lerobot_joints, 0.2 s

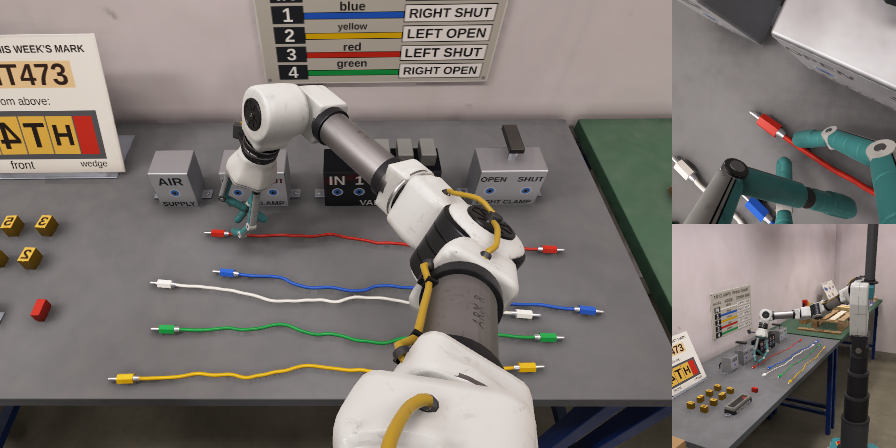R joints 54 29 -57 66 -106 75 -53, 635 -54 892, 7 38 -92, -18 -90 -39, 44, tips 0 53 154, 14 8 199, -14 8 199. Torso joints 469. Base. Camera 40 -193 1594, 62 -7 -78, -13 -99 -2
{"j1.pos": 54.1, "j2.pos": 28.6, "j3.pos": -56.5, "j4.pos": 66.1, "j5.pos": -106.0, "j6.pos": 74.8, "j7.pos": -52.9, "grip.pos": 25, "thumb_x.pos": 0.0, "thumb_y.pos": 53.2, "thumb_z.pos": 154.1, "index_x.pos": 13.6, "index_y.pos": 8.0, "index_z.pos": 199.5, "middle_x.pos": -13.6, "middle_y.pos": 8.0, "middle_z.pos": 199.5, "t1.pos": 468.5, "forward.pos": 0.0, "left.pos": 0.0, "turn_left.pos": 0.0}

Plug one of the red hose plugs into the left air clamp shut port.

{"j1.pos": 53.2, "j2.pos": 26.4, "j3.pos": -57.3, "j4.pos": 63.2, "j5.pos": -107.0, "j6.pos": 72.5, "j7.pos": -53.6, "grip.pos": 25, "thumb_x.pos": 0.0, "thumb_y.pos": 53.3, "thumb_z.pos": 154.5, "index_x.pos": 14.4, "index_y.pos": 8.2, "index_z.pos": 200.2, "middle_x.pos": -14.4, "middle_y.pos": 8.2, "middle_z.pos": 200.2, "t1.pos": 468.5, "forward.pos": 0.0, "left.pos": 0.2, "turn_left.pos": 0.0}
